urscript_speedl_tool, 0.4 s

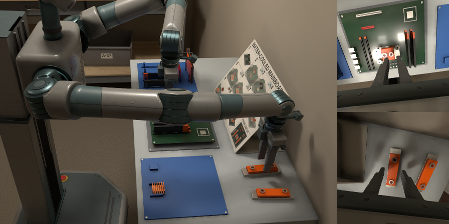R 373 962 960, 0 100 0, 14 0 -99, 50. L 32 889 1213, 0 100 0, 10 -1 -99, 23. Base. Camera 1863, 2 61 79, 100 -4 0

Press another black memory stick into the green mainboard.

speedl(in_tool([0.001, -0.002, 0.000, 0.00, 0.00, 0.00]), a=5) # right
rq_move(156) # right
speedl(in_tool([-0.019, -0.265, 0.023, 0.00, 0.00, 0.01]), a=5) # left
rq_move(210) # left
set_base([0.000, 0.000, 0.000])
